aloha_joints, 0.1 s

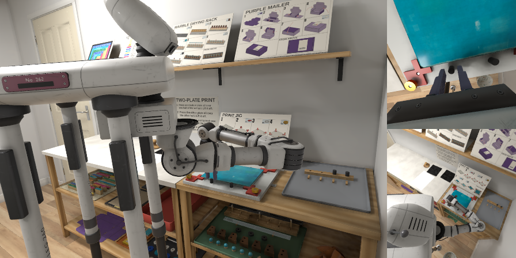R joints 1 83 -88 140 82 -95 84, 360 312 850, 4 8 -100, 82 -58 -2, 28. Torso joints 593. Base. Camera 281 -719 1326, 1 97 -23, 100 -3 -7
[0.012, 1.457, -1.533, 2.440, 1.436, -1.654, 1.460, 0.26, 0.593, 0.000, 0.000, 0.000]

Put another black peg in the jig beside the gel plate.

[0.077, 1.488, -1.437, 2.425, 1.521, -1.687, 1.386, 0.28, 0.593, 0.000, 0.000, 0.000]
